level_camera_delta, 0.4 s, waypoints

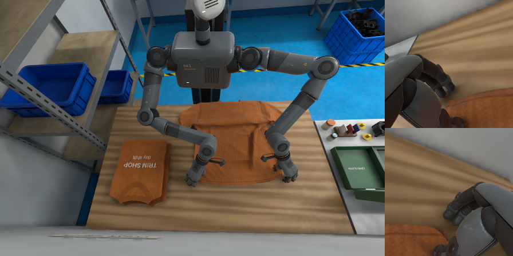R -47 935 206, -2 100 -2, -65 -3 -76, 43, tips 17 17 124, 26 77 124, 6 77 125, -15 77 121. L 382 936 220, 1 100 0, -63 1 78, 43, tips 16 -17 123, 26 -77 125, 6 -77 125, -15 -77 121. Base. Camera 957, -7 87 48, 100 8 0

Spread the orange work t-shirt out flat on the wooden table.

R500502500501501501500t500500500i500500500m500500500r500499500 L499503501500500500501t500500500i500501500m500500500r500501500 B500500500
